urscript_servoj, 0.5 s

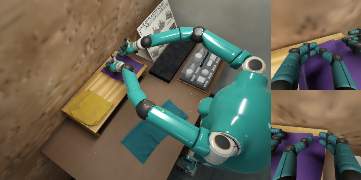R joints 109 39 -100 54 -101 26 -45, 810 -101 172, 76 23 -60, 24 -97 -8, 16, tips 0 -17 145, 12 16 147, -12 16 147. L joints 108 30 -94 52 -119 31 -39, 804 15 176, 80 -24 -56, -33 -94 -7, 0, tips 0 5 144, 12 -5 146, -12 -5 146. Torso joints 445. Base. Camera 212 546 1121, 31 -41 -86, -83 -55 -4
servoj([1.8995, 0.6842, -1.7398, 0.9483, -1.7686, 0.4611, -0.7800]) # right
rq_move(223) # right
set_thumb([0.000, -0.017, 0.145]) # right
set_index([0.012, 0.016, 0.147]) # right
set_middle([-0.012, 0.016, 0.147]) # right
servoj([1.8868, 0.5211, -1.6428, 0.9069, -2.0787, 0.5466, -0.6843]) # left
rq_move(255) # left
set_thumb([0.000, 0.005, 0.144]) # left
set_index([0.012, -0.005, 0.146]) # left
set_middle([-0.012, -0.005, 0.146]) # left
set_torso([0.445])
set_base([0.000, 0.000, 0.0000])

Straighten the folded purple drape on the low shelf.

servoj([1.8958, 0.7025, -1.7469, 0.9760, -1.7913, 0.4533, -0.7550]) # right
servoj([1.8754, 0.4814, -1.6433, 0.8615, -2.0840, 0.5371, -0.6846]) # left
set_thumb([0.000, 0.004, 0.144]) # left
set_index([0.012, -0.004, 0.146]) # left
set_middle([-0.012, -0.004, 0.146]) # left
